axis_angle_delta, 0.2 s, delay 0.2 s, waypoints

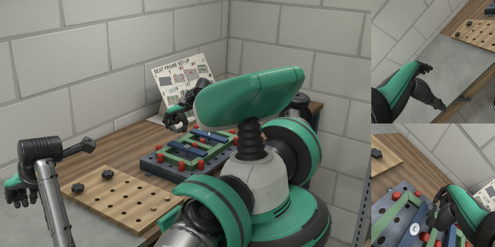R 574 -365 131, 0 0 -100, 100 8 0, 13, tips 18 27 107, 17 64 109, 6 45 63, -10 43 56, -22 42 51. L 359 382 271, 0 0 -100, -97 24 0, 96, tips 15 12 123, 21 -106 124, 4 -106 125, -13 -107 122, -28 -104 102. Base. Camera -336 800 804, 55 -74 -40, -80 -60 1

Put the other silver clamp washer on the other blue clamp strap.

right position: -3.8 -9.3 -0.1; rotation: -0.01 0.15 -0.99 3.8; gripper: 0.0; thumb: 0.0 0.8 -0.3; index: 0.2 -1.0 -0.4; middle: 0.0 0.0 0.0; ring: 0.0 0.0 0.0; little: 0.0 0.0 0.0
left position: 0.0 0.0 0.0
base: 0.0 0.1 0.0
